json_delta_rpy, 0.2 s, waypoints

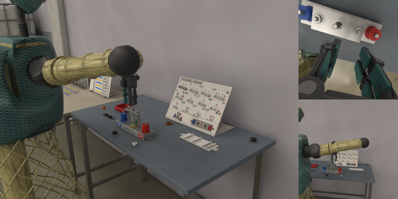R 461 -345 212, -1 1 -100, -7 -100 -1, 40. Base. Camera -377 -1515 668, 61 73 -30, 76 -65 -4

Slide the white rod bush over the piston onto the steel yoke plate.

{"arm": {"position": {"x": -20.1, "y": -33.3, "z": -27.3}, "rotation": {"roll": -0.5, "pitch": 0.3, "yaw": 0.0}}}
